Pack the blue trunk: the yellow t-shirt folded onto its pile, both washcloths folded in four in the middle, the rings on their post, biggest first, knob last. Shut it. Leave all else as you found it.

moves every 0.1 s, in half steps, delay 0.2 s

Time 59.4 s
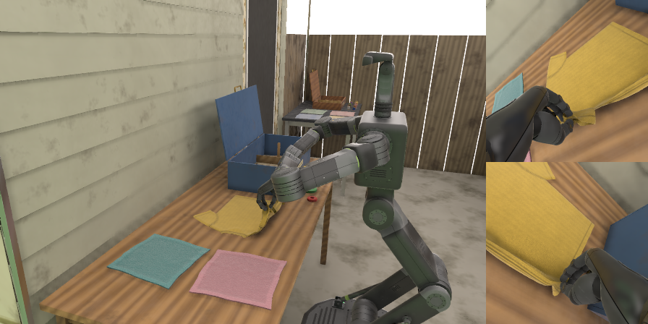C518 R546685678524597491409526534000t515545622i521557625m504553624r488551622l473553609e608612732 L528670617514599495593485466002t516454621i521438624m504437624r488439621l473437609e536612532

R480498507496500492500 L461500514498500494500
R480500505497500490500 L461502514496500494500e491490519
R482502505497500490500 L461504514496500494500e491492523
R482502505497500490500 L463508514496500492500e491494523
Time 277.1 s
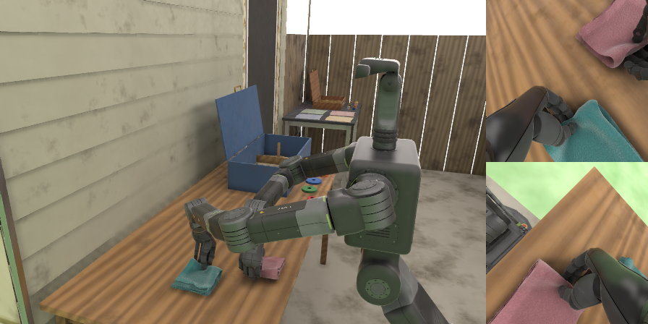C518 R513691530512591539473541413008t516538623i521560625m504560625r487556622l472558609e550624598 L466691537486591461468458415005t516461623i521441625m504442625r487446622l472444609e498620470

R505450518490504503500i499489497r500498499 L499450478510498497500e485478451
R507452524490506503500 L498452472510496497500e487478447
R508454531488506503500 L496454468512494497500m500504498l500501500
R510458537490508505500t501514495m500495498 L494456464512494497500
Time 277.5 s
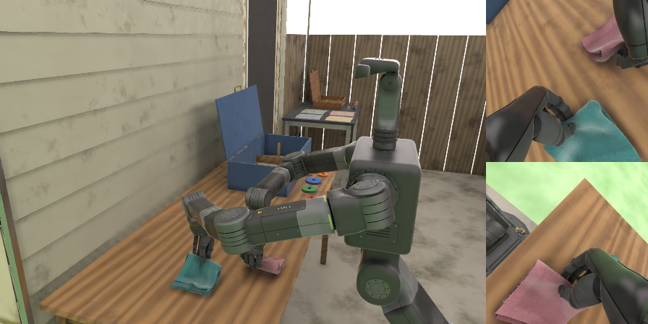C518 R514682533511594534471535411007t516538623i521560626m504560625r488555622l472556609e552621604 L466682534488593466468464412005t516461623i521441625m504442625r487446621l472444609e495616463

R510460539490508505500 L496460460512494495500
R510460541490508503500 L497460458512494495500
R508460541488510503500 L499462458510490497500
R505462542490516503500 L500462460508486498500
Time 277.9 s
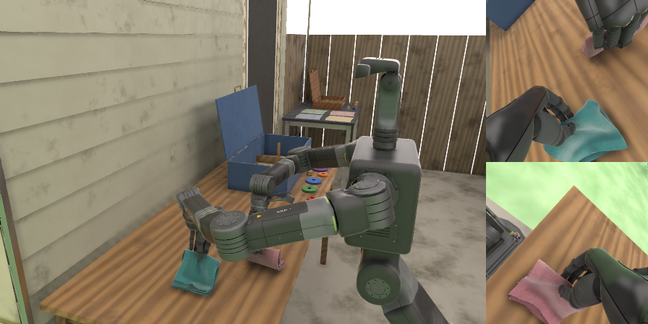C518 R516673540509596526465528410007t515538623i521560626m503560625r488554622l472555609e559617613 L465673527491596474471472408005t516461623i521441626m504442625r487446621l472445609e494613452

R503464542492520504500 L504464460508482498500
R501466542494522504500 L506464460508480498500
R499466542494522504500t502514495 L509466458508480498500
R497466544494522504500 L509466458506480498500
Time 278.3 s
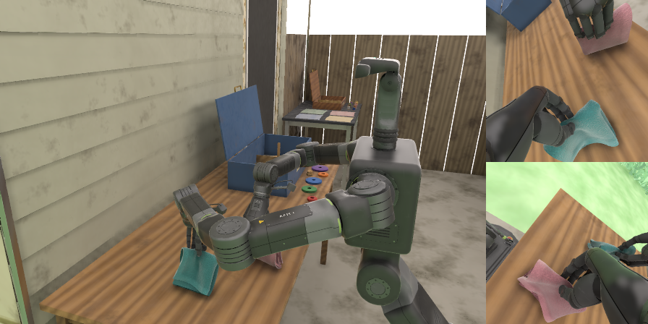C518 R516666548509598519455521413007t515538623i521560626m503560625r488554622l472555609e568614621 L465666519495598479480479404005t515461623i521441626m504442625r487446621l472445609e494612440

R497468544496522504500 L510468461506482498500
R495474542496520504500 L510474465506484498500e511484451
R496480536496516502500 L510480471506486498500
R496486528496512502500m501494498 L509484477504488498500
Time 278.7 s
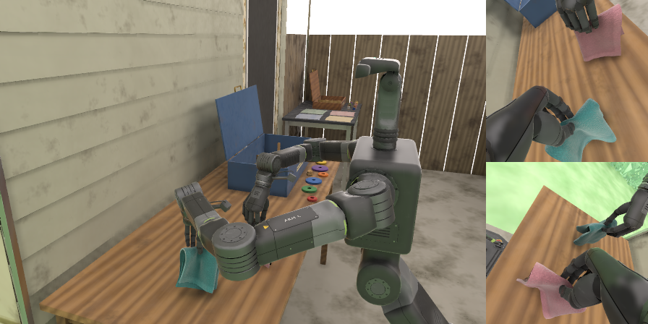C518 R516659556509599514442516420007t514538623i521560626m503560625r488554622l472555609e576611626 L467659512498599483492483402005t515461623i521441626m504441625r487446621l472445609e496609428

R497490516498508502500e513488509 L507490486
L502496492
Ri499488496l500499500
Rt503515495r500498500
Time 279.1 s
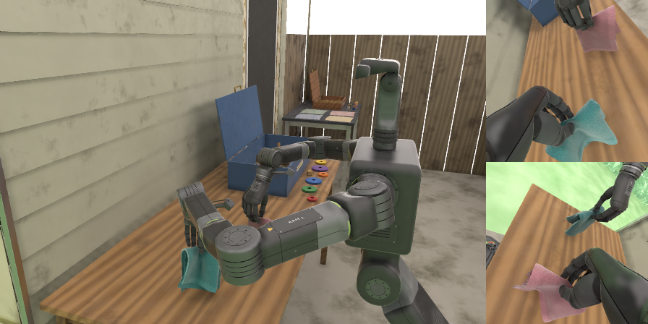C518 R515656561509599511436514425007t514538623i521560626m504559626r488554622l472555609e580610629 L468656508500599486499486401005t514461623i521441626m504441625r487446621l472445609e498607421

R502500500
hold
hold
L502500500
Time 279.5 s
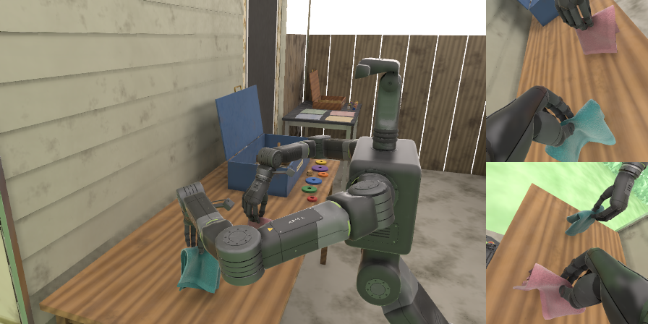C518 R515656561509599511436514425007t514538623i521560626m504559626r487553622l472555609e580609629 L468656508500599486499486401005t514461623i521441626m504441625r487446621l472445609e498607421

hold
hold
hold
hold
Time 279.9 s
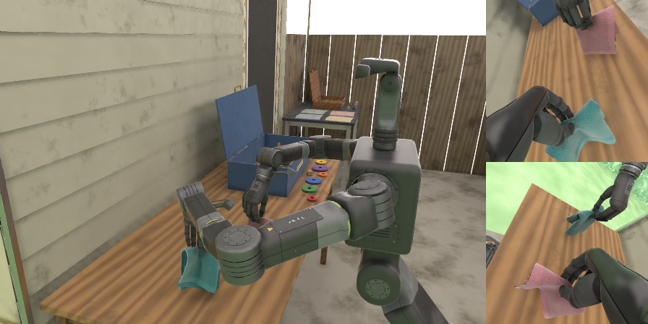C518 R515656561509599511436514425007t514538624i521560626m504559626r487553622l472555609e580609629 L468656508500599486499486401005t514461623i521441626m504441625r487446621l472445609e498607421

hold
hold
hold
hold
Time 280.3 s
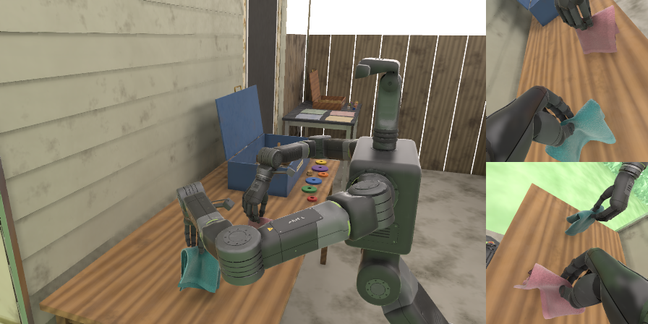C518 R515656561509599511436514425007t514538624i521560626m504559626r487553622l472555609e580609629 L468656508500599486499486401005t514461623i521441626m504441625r487446621l472445609e498607421

hold
hold
hold
hold
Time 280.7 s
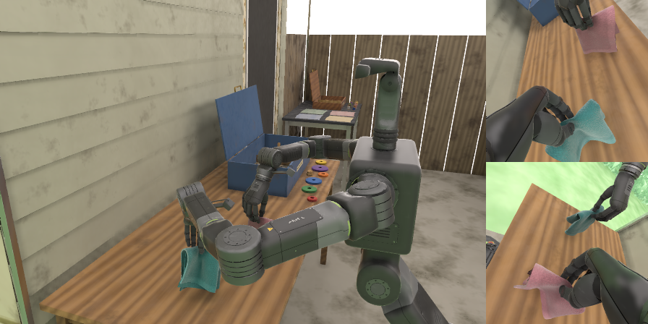C518 R515656561509599511436514425007t514538624i521560626m504559626r487553622l472555609e580609629 L468656508500599486499486401005t514461623i521441626m504441625r487446621l472445609e498607421

hold
hold
hold
hold
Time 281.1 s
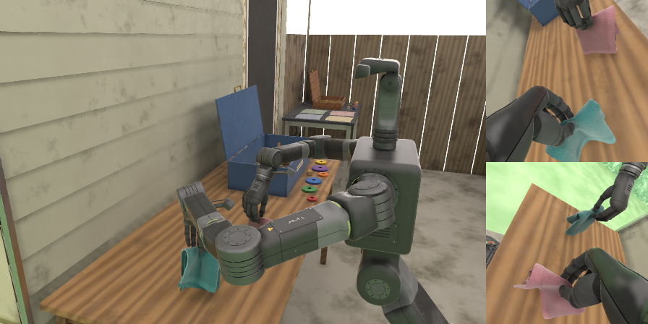C518 R515656561509599511436514425007t514538624i521560626m504559626r487553622l472555609e580609629 L468656508500599486499486401005t514461623i521441626m504441625r487446621l472445609e498607421

hold
hold
hold
R496496498500504500500 L500496494500494500500
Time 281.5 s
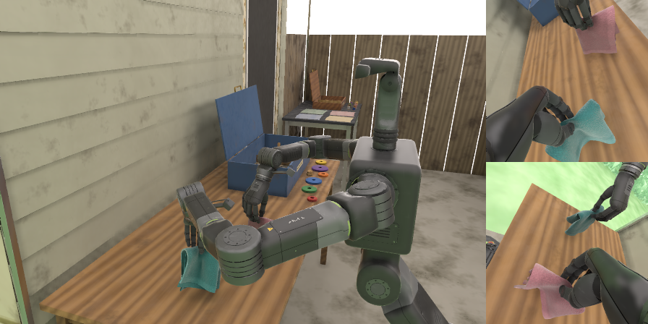C518 R515656561509599511436514425007t514538624i521560626m504559626r487553622l472555609e580609629 L468656508500599486499486401005t514461623i521441626m504441625r487446621l472445609e498607421

R488488493500508500500 L499490488500490500500
R481480487500514500500t502514495i500489496 L495480480502486500500t502488496
R475474484500520500500 L494474474502482500500t502489496i500509497
R469468480500524500500t503513496 L492466469500476500500m500505498
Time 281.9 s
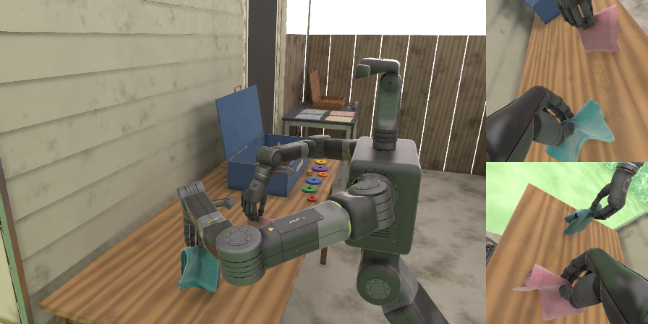C518 R513655560509599510433514427007t514538624i521560626m504559626r487553622l472555609e579609629 L468655506501599486503486401005t514461623i521441626m504441625r487446621l472445609e498607420

R463462480500528500500 L492462465500472500500
R463462478500528500500 L492460465500472500500
R463462478500528502500 L492462463500472500500r500501500
R465462478500528502500 L492464465498472500500
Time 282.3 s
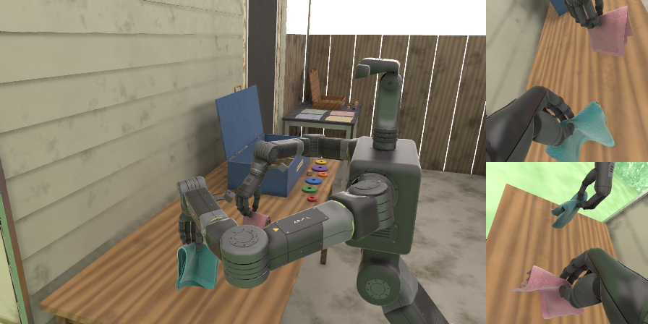C518 R507648557511599508422514439007t514538624i522559626m504559626r487553622l472555609e573606626 L466648500503599487519486403005t514461623i521441626m503441625r487446621l472445609e500604414

R465462478500530502500 L492464465500472500500
R465464478500530500500l500499500 L492464467500470500500
R467466478500528500500 L492464467500470500500
R469466480500528500500 L492466469498472500500
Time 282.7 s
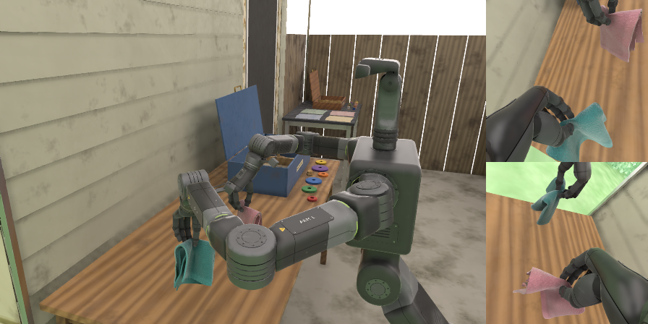C518 R500641552512599506412513455007t513538624i522559626m504559626r487553622l472555609e565603622 L464641494505599487537486408005t513461623i521442625m503441625r487447621l472445609e503601409

R469468480500528500500 L492466469500472500500
R469468480500528500500 L492468469500472500500
R469468480502528502500e464470466 L492468469500472502500
R471468480502528502500e468468468 L492470471498474500500
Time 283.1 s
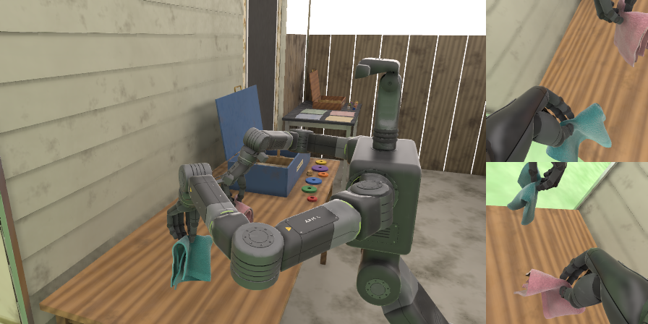C518 R493634548514599503405514473007t513538624i522559626m504559626r487553622l472554609e558599616 L463634487508599489554486417005t512461623i521442625m503441625r487447622l472445609e505598405

R473470480500530500500 L494468474500474500500
R473470482500530500500 L494468474500474500500
R473470482500528500500t504514495 L494470474500474502500
R475470480500528502500 L494472474498474500500
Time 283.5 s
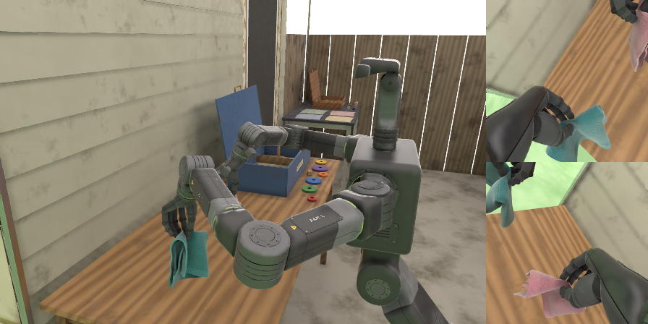C518 R487628544514599501401514492006t512538624i522559626m504559626r487553622l472554609e551594609 L461628482510599490568486428004t511461623i521442625m503441625r487447622l472445609e507595402

R475472480500528502500 L494472474500472500500
R475472482500528500500 L494472474500472500500
R475472484500528500500 L493472476500474500500e506480492
R479476485500526500500i499491497 L493474480500476500500t505489497e502482498
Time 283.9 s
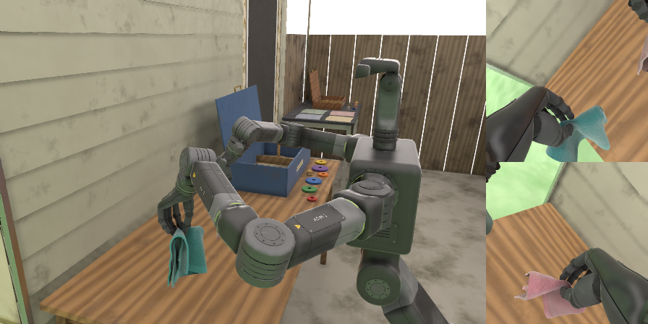C518 R482622540513599498402514511006t511538624i522558625m504559626r487553622l472554609e545589602 L459622477511599492580486442004t511461623i521442625m503441625r487446622l472445609e509593400

R483480487500524502500 L495478482500478500500
R489486489500518500500 L497486488498482500500
R490488493500512500500 L498488492498488500500
R496494498500506500500 L500494498r501501500l500501500
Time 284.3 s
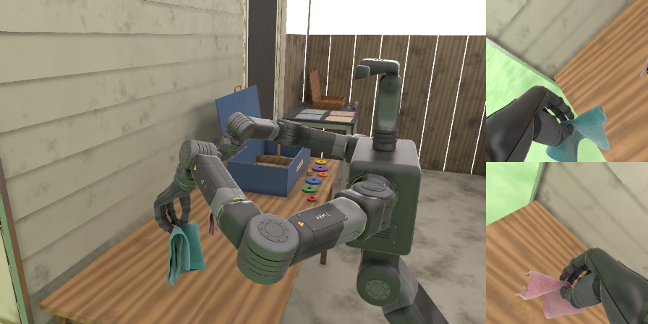C518 R477618537513599496405514527006t511537624i522558625m504559626r487553622l472554609e541586595 L458617472513599494588486455004t511461623i521443625m503441625r487446622l472445609e510590399

L502498500500498502500
Lt505488496
hold
L502500500
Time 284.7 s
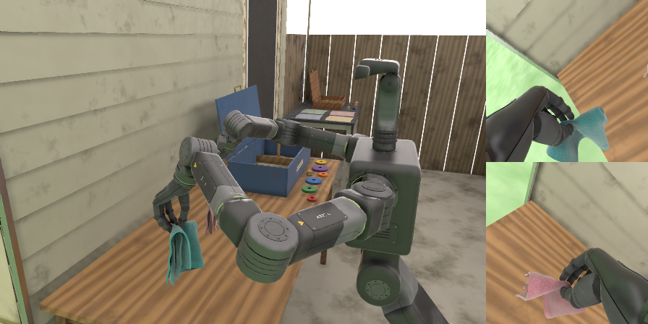C518 R476616536513599496406514531006t511537624i522558625m504559626r487553622l472554609e540584593 L457616472512599494590486459004t511461623i521443625m503441625r488447622l472446609e510590399

hold
hold
hold
R504500502
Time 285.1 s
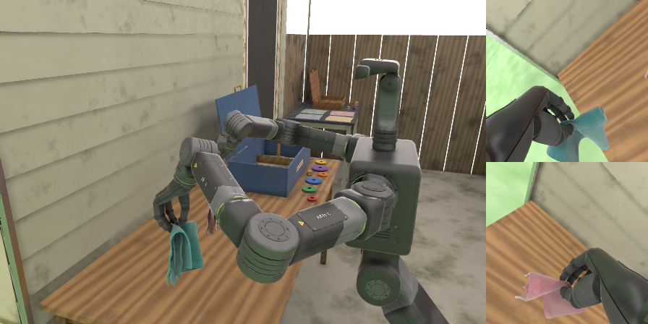C518 R476616536513599496406514531006t511537624i522558625m504559626r487553622l472554609e540584593 L457616471512599494590486459004t511461623i521443625m503441625r488447622l472446609e510590399

hold
hold
hold
hold
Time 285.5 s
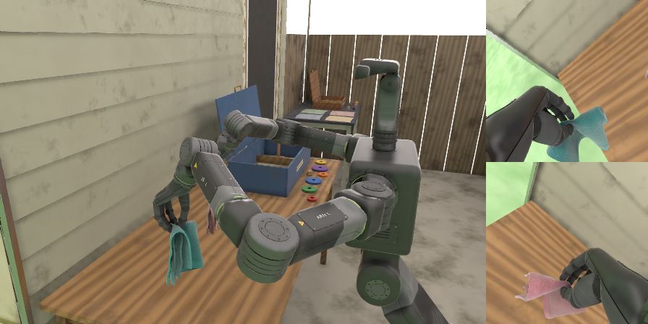C518 R476616536513599496406514531006t511537624i522558625m504559626r487553622l472554609e540584593 L457616471512599494590486459004t511461623i521443625m503441625r488447622l472446609e510590399

hold
hold
hold
hold
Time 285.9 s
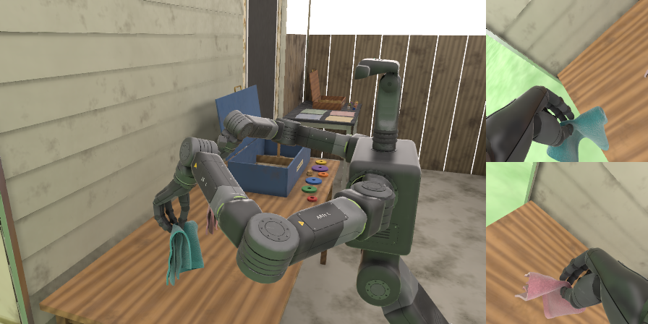C518 R476616536513599496406514531006t511537624i522558625m504559626r487553622l472554609e540584593 L457616471512599494590486459004t511461623i521443625m503441625r488447622l472446609e510590399

hold
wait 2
B500499500
B500496500
B500492500
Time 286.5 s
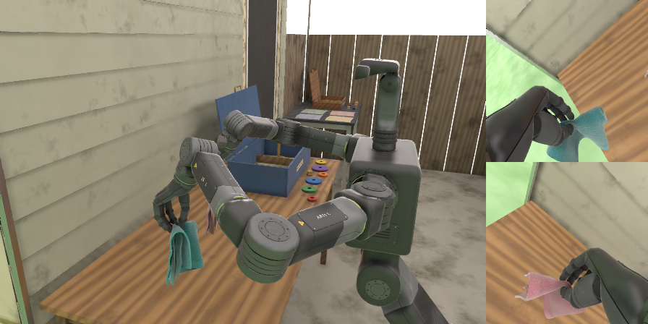C518 R476616536513599496406514531006t511537624i522558625m504559626r487553622l472554609e540584593 L457616471512599494590486459004t511461623i521443625m503441625r488447622l472446609e510590399

B500487500
L504500504500500500500 B501482500
B501478500
B501474500
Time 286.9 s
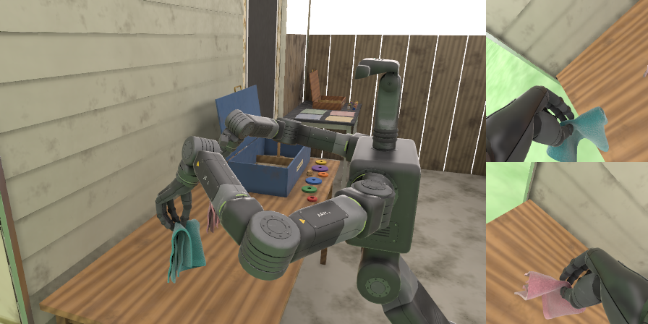C518 R478616540513599496406514531006t511537624i522558625m504559626r487553622l472554609e541584596 L459616475512599494590486459004t511461623i521443625m503441625r488447622l472446609e511590402

B501470500
B501465500
B501461500
B501457500
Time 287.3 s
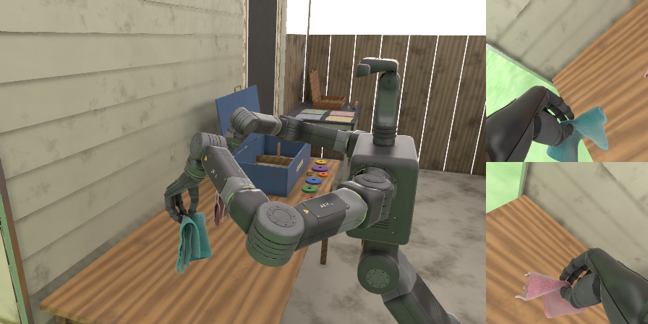C518 R481616551513599496406514531006t511537624i522558625m504559626r487553622l472554609e545584606 L462616486513599494590486459004t511461623i521443625m503441625r488447622l472446609e514590412

B501454500
B501450500
B501447499
B501444499
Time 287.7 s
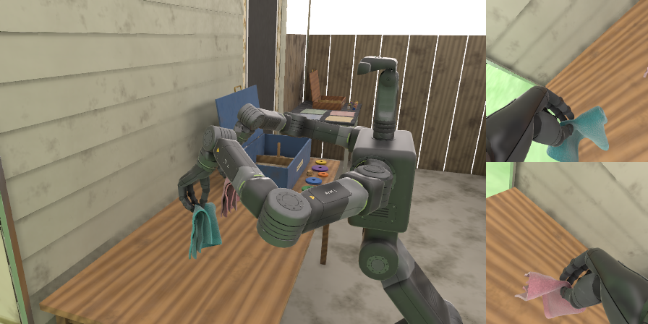C518 R488616569513599496406514531006t511537624i522558625m504559626r487553622l472554609e551584623 L469616504513599494590486459004t511461623i521443625m503441625r488447622l472446609e520590429

B501440500
B502437500
B502434500
B502431500
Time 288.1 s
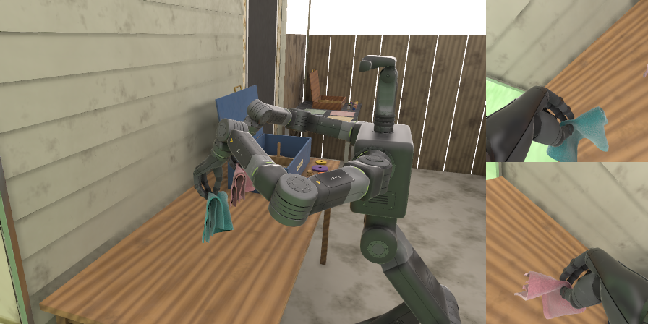C518 R496616592513599496406514531006t511537624i522558625m504559626r487553622l472554609e559584646 L477616527513599494590486459004t511461623i521443625m503441625r488447622l472446609e528590452

B502430500
B502429500
B502428500
B502425500
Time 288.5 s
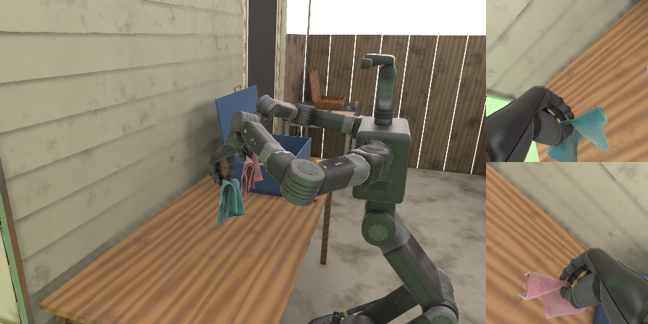C518 R506616621513599495406514531006t511537624i522558625m504559626r487553622l472554609e568584673 L487616556512599494590486459004t511461623i521443625m503441625r488447622l472446609e538590479

B502425500
B502424499
B502424499
B502423500
